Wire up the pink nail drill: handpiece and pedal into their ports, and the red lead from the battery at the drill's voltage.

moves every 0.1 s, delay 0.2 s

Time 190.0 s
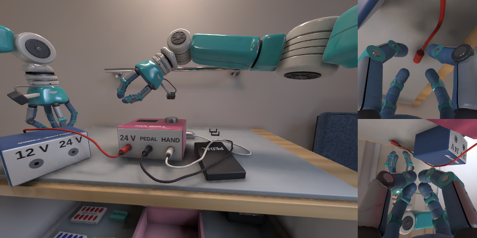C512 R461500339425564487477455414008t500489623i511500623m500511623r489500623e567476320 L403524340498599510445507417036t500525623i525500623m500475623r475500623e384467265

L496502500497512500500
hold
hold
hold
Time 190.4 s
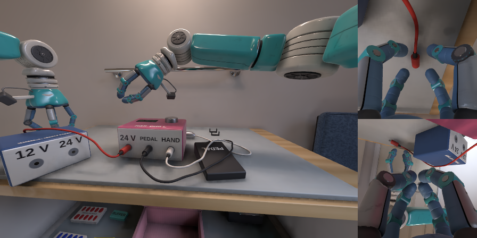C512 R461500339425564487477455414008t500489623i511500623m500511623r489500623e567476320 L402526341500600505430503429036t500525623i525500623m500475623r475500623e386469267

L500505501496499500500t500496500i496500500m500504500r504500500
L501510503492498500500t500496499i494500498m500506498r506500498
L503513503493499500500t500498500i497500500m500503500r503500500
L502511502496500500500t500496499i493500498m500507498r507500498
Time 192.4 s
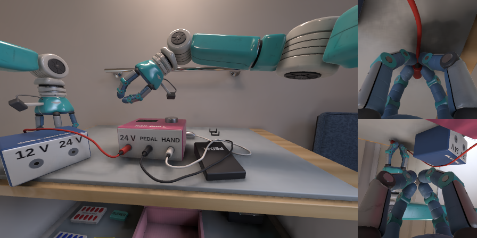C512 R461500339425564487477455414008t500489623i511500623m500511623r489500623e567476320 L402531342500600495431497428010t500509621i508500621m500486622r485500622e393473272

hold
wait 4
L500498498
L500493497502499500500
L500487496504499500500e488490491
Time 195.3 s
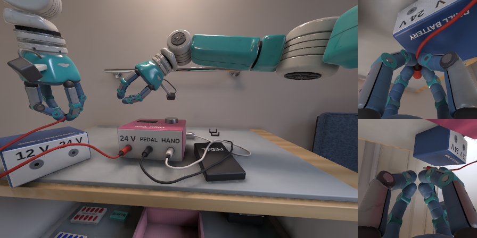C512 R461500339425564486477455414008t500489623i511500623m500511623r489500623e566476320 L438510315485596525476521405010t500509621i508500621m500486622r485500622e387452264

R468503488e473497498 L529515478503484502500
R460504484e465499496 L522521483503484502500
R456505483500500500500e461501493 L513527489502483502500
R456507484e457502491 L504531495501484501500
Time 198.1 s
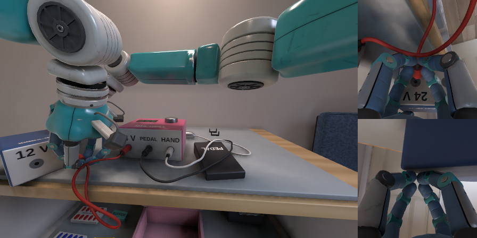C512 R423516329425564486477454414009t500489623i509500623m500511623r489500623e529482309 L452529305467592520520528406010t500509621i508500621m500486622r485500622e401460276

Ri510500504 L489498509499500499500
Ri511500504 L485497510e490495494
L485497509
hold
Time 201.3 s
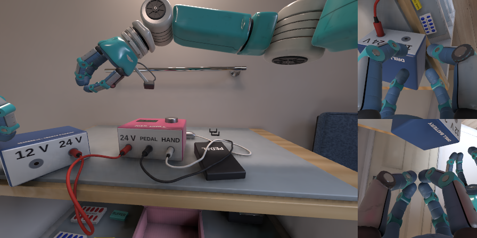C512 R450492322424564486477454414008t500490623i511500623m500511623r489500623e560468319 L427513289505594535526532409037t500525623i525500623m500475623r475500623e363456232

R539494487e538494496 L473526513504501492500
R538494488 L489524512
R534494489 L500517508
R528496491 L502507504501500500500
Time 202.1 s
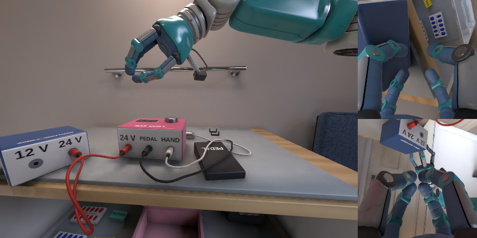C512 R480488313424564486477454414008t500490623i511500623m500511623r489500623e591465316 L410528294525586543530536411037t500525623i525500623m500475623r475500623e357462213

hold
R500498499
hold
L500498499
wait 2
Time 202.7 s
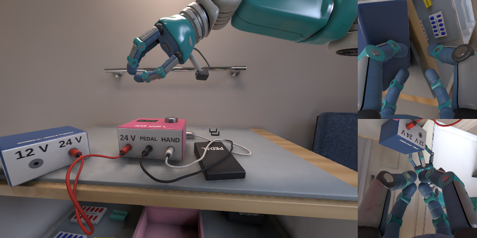C512 R480488313425564486477454414008t500490623i511500623m500511623r489500623e591465316 L410528294525586543530536411037t500525623i525500623m500475623r475500623e357462213

hold
L503499503
L507498508
L509498509499499500500
L511498508500497500500
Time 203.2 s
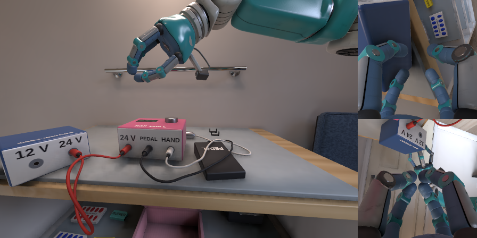C512 R480488313425564486477454414008t500490623i511500623m500511623r489500623e591465316 L411527296525587543530536411037t500525623i524500623m500475623r475500623e358463215

L516499512501495500500i502500501
L520499515500494500500
L523500517500494500500i509500504
L525500517500495500500i514500505
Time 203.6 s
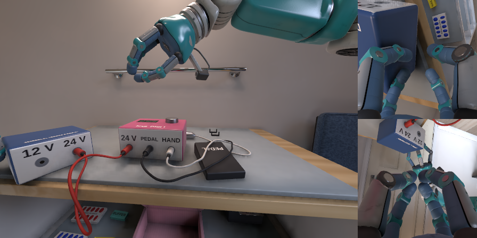C512 R480488313425564486477454414008t500490623i511500623m500511623r489500623e591465317 L414527298523586545536535414034t500525623i516500620m500477622r475500623e358464219

L526500516499495501500i518500506m500496502e508507533
L526501515499496501500i522500507m500495502e509507532
L523501515500497501500i526500508e509508529
L520502514499499501500i528500508m500494502e508506524
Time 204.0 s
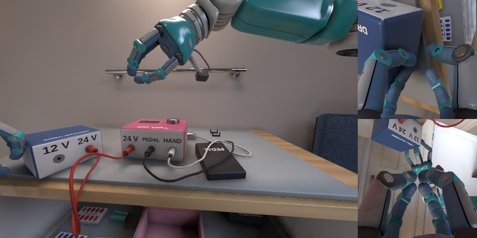C512 R480489313425564486477455414008t500490623i511500623m500511623r489500623e591466317 L421528302518586548547535419034t500525623i511500618m500478622r475500623e360468228

L515501511499501501500i531500507e507503519
L509500507499501501500i532500506m500492502e503504511
L505499499i533500505e501501503
L502495492i533500504m500492502
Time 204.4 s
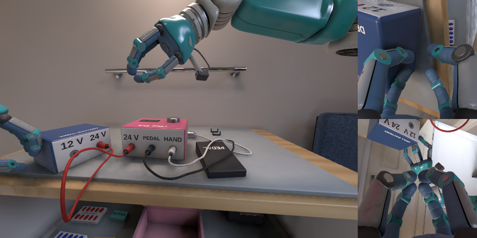C512 R480488313425564486477454414008t500490623i511500623m500511623r489500623e591465316 L424527303516586548548535420034t500525623i516500622m500478623r475500623e361468232

L499486487i529500502m500499500
L496477484i520500500m500503499
L495471485i509500499
L497468488i486500499
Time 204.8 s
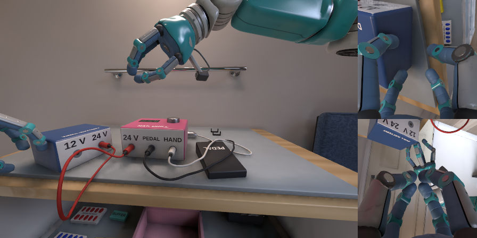C512 R480488313425564486477454414008t500490623i511500623m500511623r489500623e591465316 L423523298516586547548535419039t500525623i546500626m500472624r475500623e360464226

L498466492i479500498
L499467494i480500498
L499471496
L499478497
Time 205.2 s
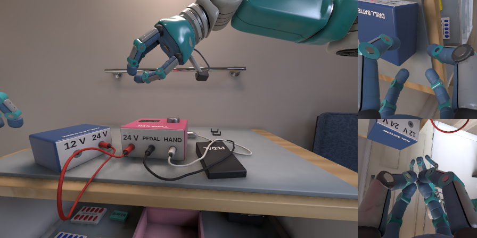C512 R480488313425564486477454414008t500490623i511500623m500511623r489500623e591465316 L422509294516587547547535419037t500525623i530500624m500475623r475500623e360457221

L500488498
hold
L500498500
hold
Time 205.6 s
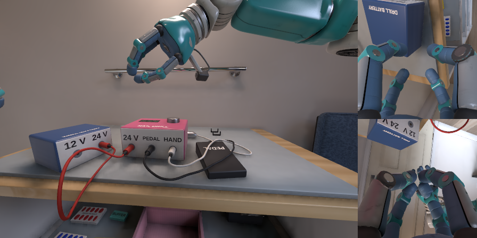C512 R480488313425564486477454414008t500490623i511500623m500511623r489500623e591465316 L422503294516587547547535419037t500525623i525500623m500475623r475500623e360455219

R500498499t500495500i504500500m500504500r495500500
R500496499t500487500i513500500m500513500r487500500
R500493499t500487500i513500500m500513500r487500500
R500492499t500491500
R500492499
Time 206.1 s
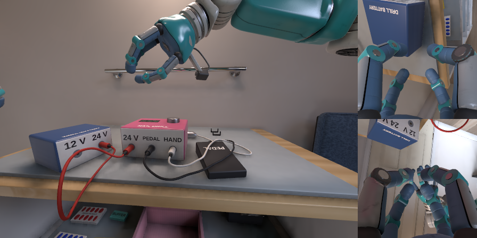C512 R480487313425564486477454414027t500479623i520500623m500520623r480500623e590465316 L422503294516587547547535419037t500525623i525500623m500475623r475500623e360455219

R500493499
R501495500
hold
R500498499
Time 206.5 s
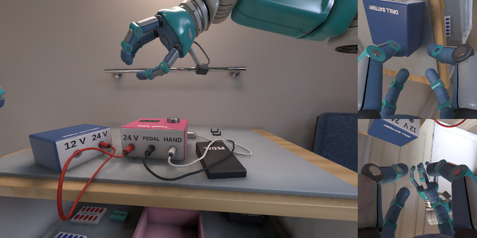C512 R480485313425564486477454414035t500476623i524500623m500524623r476500623e590464316 L422503294516587547547535419037t500525623i525500623m500475623r475500623e360455219

hold
R500499499
hold
hold
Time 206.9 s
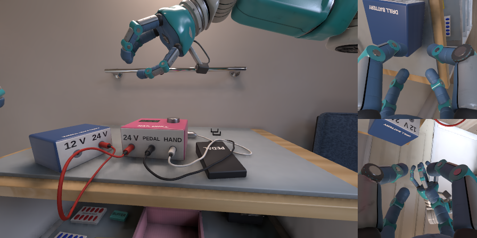C512 R480484313425564486477454414035t500476623i524500623m500524623r476500623e590463316 L422503294516587547547535419037t500525623i525500623m500475623r475500623e360455220

hold
hold
hold
hold
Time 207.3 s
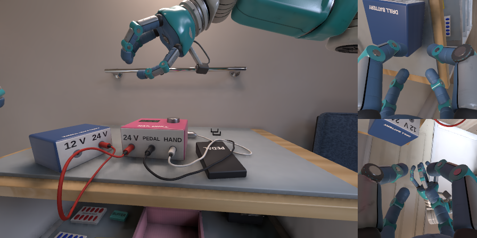C512 R480485313425564486477454414035t500476623i524500623m500524623r476500623e590464316 L422503294516587547547535419037t500525623i525500623m500475623r475500623e360455219

done
